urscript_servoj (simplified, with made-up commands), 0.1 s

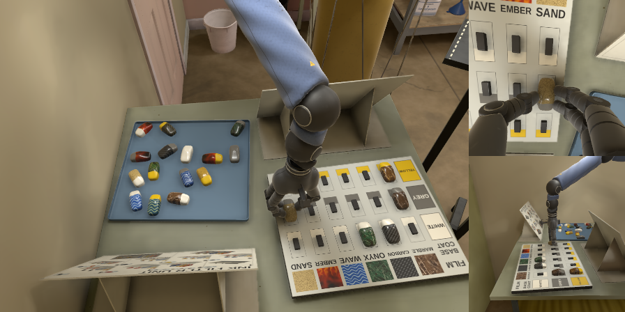R joints 98 38 -125 78 -63 10 -145, 878 -412 56, 0 -5 -100, 9 -99 5, 23, tips 0 -24 176, 15 21 178, -15 21 178. Torso joints 843. Base. Camera 1343 -518 886, -61 -4 -79, 2 100 -6
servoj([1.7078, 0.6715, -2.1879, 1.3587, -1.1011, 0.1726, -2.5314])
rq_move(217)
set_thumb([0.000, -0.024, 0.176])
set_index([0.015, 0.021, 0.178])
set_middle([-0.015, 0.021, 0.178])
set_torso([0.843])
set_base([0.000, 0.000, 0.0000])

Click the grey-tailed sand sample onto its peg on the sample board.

servoj([1.6949, 0.6702, -2.1885, 1.3535, -1.0890, 0.1659, -2.5332])
rq_move(241)
set_thumb([0.000, 0.001, 0.165])
set_index([0.015, 0.001, 0.170])
set_middle([-0.015, 0.001, 0.170])
set_base([0.000, 0.000, 0.0001])
